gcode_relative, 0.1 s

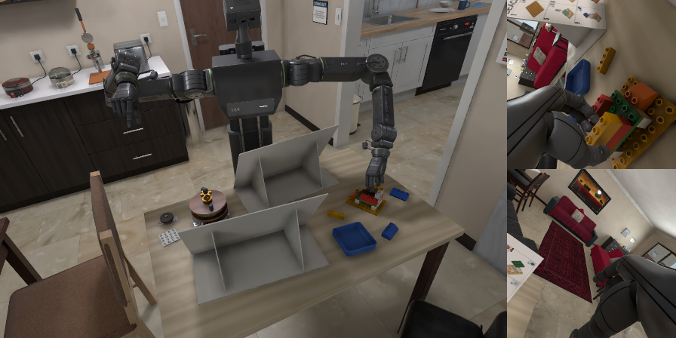R 433 -370 451, 34 0 -94, 94 0 34, 55, tips 13 -7 104, 13 85 105, 5 36 62, -8 33 55, -18 33 50. L 433 423 69, 23 17 -96, -65 76 -2, 26, tips 12 -20 105, 20 -58 105, 5 -58 105, -8 -33 55, -18 -33 50. Base. Camera 1279 -77 817, -82 4 -57, 11 99 -8

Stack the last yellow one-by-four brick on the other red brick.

T1 G91 G1 X0.0 Y0.0 Z0.0 A0.0 B0.0 C0.0 S55.2
T2 G91 G1 X0.0 Y0.2 Z9.5 A0.0 B0.0 C0.0 S25.6
